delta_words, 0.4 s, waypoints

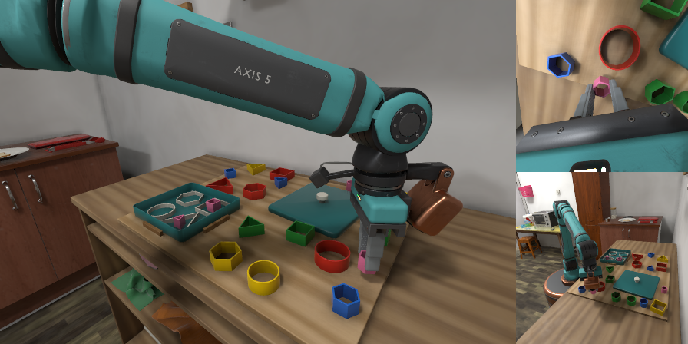R 171 281 347, 0 100 0, 10 0 99, 28. Base. Camera 340, -2 34 94, 100 5 0

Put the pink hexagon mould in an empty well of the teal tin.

R left 67 up 34 away 57 ccw 5 close 4 B500500500
